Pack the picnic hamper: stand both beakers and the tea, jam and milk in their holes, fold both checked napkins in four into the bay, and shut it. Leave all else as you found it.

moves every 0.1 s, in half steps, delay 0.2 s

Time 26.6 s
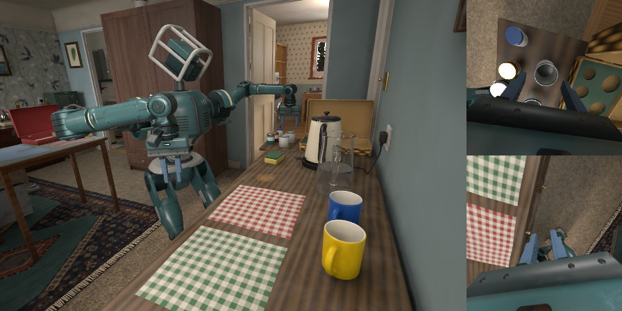C518 R455573412500600500401500489025e381530424 L582578608505599512592500460070e516523644

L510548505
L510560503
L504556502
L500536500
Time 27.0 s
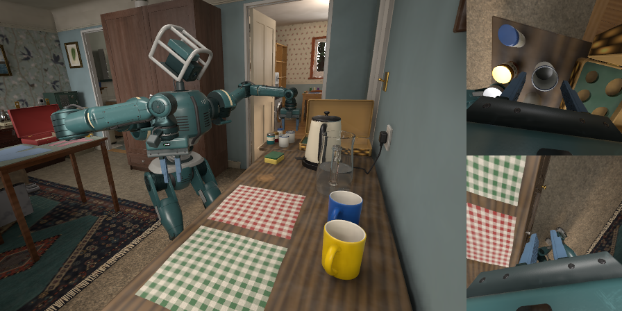C518 R455573412500600500401500489025e381530424 L583586609505599512592500460070e517524643

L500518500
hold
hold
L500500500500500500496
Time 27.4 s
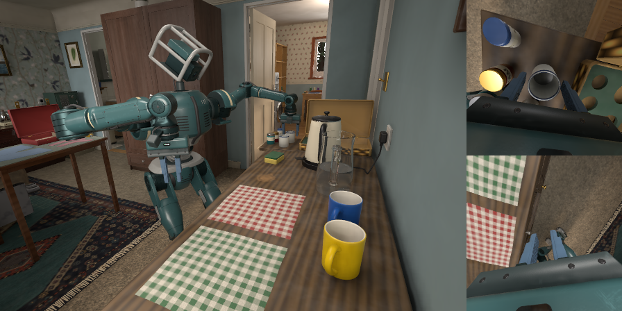C518 R455573412500600500401500489025e381530424 L583591609505599512592500460070e518524643

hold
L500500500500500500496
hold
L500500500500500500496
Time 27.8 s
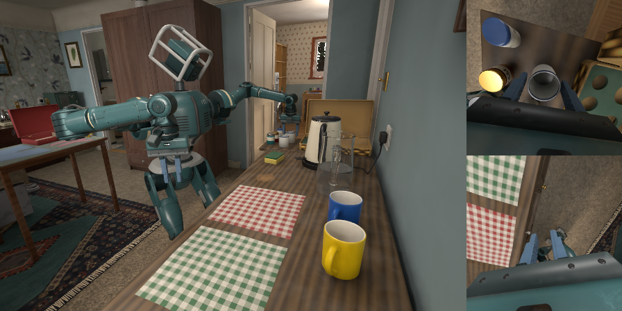C518 R455573412500600500401500489025e381530424 L583591609505599512592500460063e518524643

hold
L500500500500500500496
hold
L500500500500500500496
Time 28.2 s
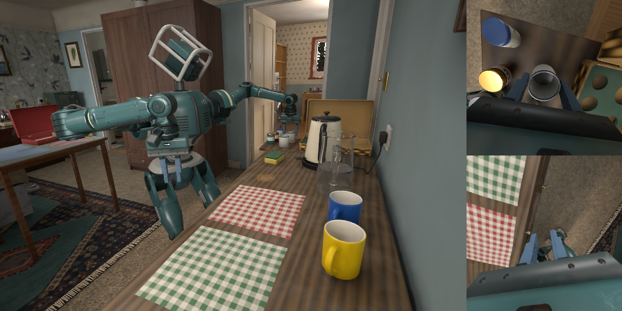C518 R455573412500600500401500489025e381530424 L583591609505599512592500460056e518524643

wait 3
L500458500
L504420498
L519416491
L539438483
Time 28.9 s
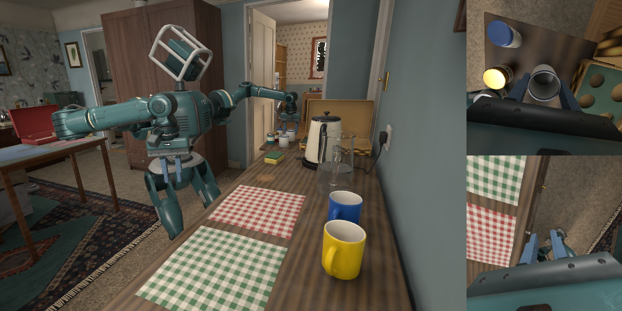C518 R455573412500600500401500489025e381530424 L584583609505599511592500460055e517523643

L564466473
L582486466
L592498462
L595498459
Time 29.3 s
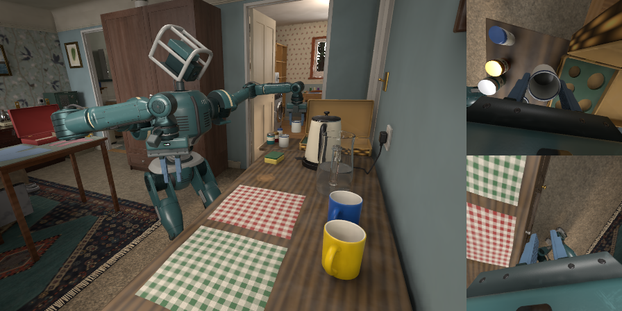C518 R455573412500600500401500489025e381530424 L596574604504599511592500460055e529527637

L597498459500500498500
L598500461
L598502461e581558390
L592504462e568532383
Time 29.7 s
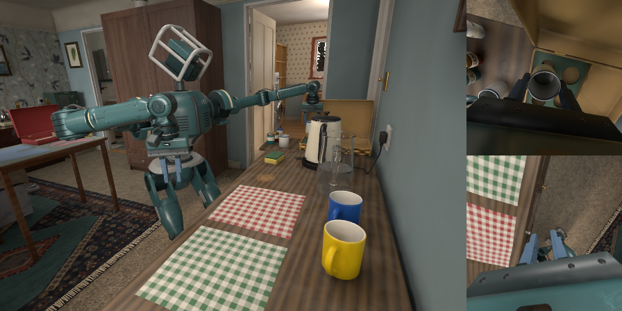C518 R455573412500600500401500489025e381530424 L615574596504599510592500460055e547540621

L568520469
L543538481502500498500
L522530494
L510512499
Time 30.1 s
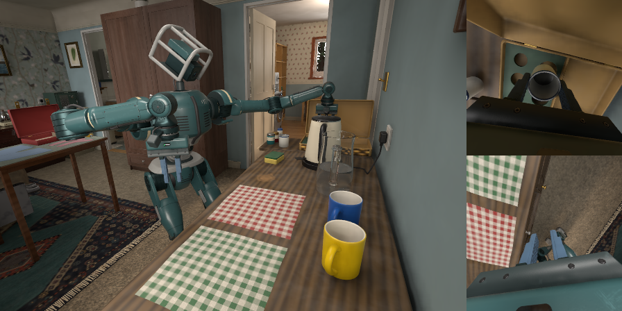C518 R455573412500600500401500489025e381529424 L629577589504599511592501460055e557544604

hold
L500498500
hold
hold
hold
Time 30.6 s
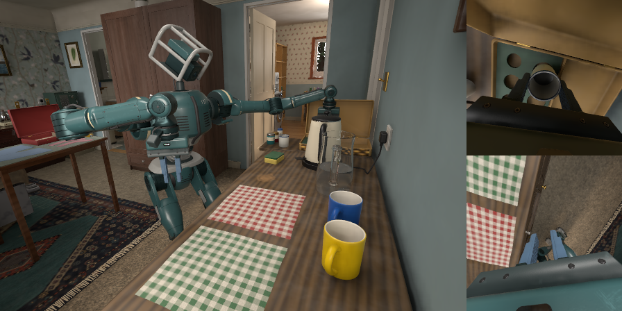C518 R455573412500600500401500489025e381530424 L631580589505599511592500460055e558545601

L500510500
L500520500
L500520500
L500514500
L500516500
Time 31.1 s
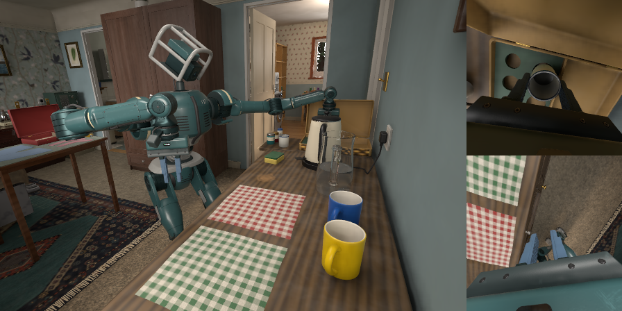C518 R455573412500600500401500489025e381530424 L631583589504599511592500460055e557546602

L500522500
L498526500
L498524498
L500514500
